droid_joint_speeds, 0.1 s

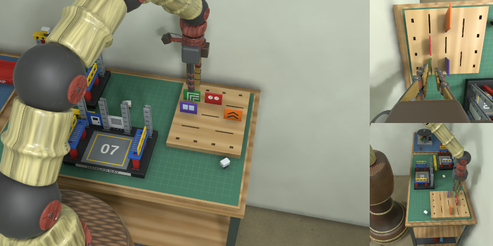R joints 17 38 26 69 0 45 75, 706 -205 110, 0 -1 -100, -100 4 0, 18. Torso joints 292. Base. Camera -283 -338 1094, 64 10 -76, 16 -99 1

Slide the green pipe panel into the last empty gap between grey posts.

[0.03, 0.10, 0.04, -0.04, 0.12, -0.10, -0.11, 0.86, 0.000, 0.000, 0.000, 0.00]
